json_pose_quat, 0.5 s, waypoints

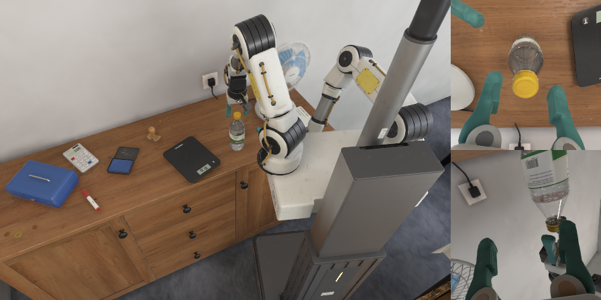R 362 165 939, 50 87 0, -87 50 0, 72. L 370 268 999, -1 0 -100, -5 100 0, 52. Camera -539 383 1839, 65 -5 -76, -10 -99 -2
{"right": {"position": [0.362, 0.165, 0.939], "rotation": [0.611, -0.353, 0.613, 0.356], "gripper": 0.072}, "left": {"position": [0.370, 0.268, 0.999], "rotation": [0.003, 0.026, -1.000, 0.001], "gripper": 0.052}}

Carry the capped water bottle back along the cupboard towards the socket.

{"left": {"position": [0.369, 0.269, 0.992], "rotation": [-0.078, 0.191, -0.978, -0.014]}}
